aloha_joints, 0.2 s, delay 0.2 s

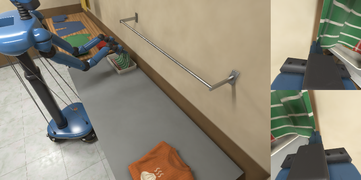R joints -17 37 74 -17 -57 -71, 798 -53 226, 83 0 -56, 56 0 83, 3. L joints -4 33 80 -4 -58 -86, 799 181 224, 83 0 -56, -56 0 -83, 3. Torso joints 677. Base. Camera 142 -1434 1133, 35 63 -70, 87 -49 -1
[-0.066, 0.580, 1.402, -0.069, -1.012, -1.496, 0.03, -0.296, 0.642, 1.294, -0.290, -0.996, -1.244, 0.03, 0.677, 0.000, 0.000, 0.000]

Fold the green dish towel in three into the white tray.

[-0.061, 0.623, 1.270, -0.058, -0.924, -1.506, 0.04, -0.289, 0.683, 1.163, -0.310, -0.911, -1.210, 0.05, 0.677, 0.000, 0.000, 0.000]
